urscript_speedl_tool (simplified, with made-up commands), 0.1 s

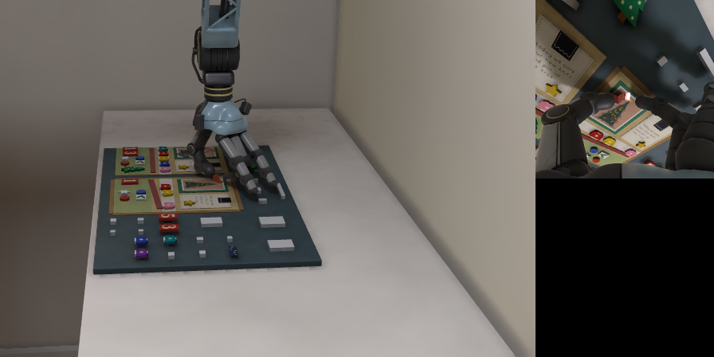R -87 666 1811, 1 100 -1, 76 -2 -65, 31, tips 0 -28 158, 30 125 157, 0 27 160, -30 124 157. Camera 1542, 1 34 94, 100 -3 0

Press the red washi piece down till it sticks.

speedl(in_tool([0.005, -0.019, -0.002, 0.00, 0.00, 0.00]), a=5)
rq_move(224)
set_thumb([0.000, -0.030, -0.005])
set_index([0.000, -0.010, 0.010])
set_middle([0.000, 0.019, -0.005])
set_ring([0.000, -0.010, 0.010])
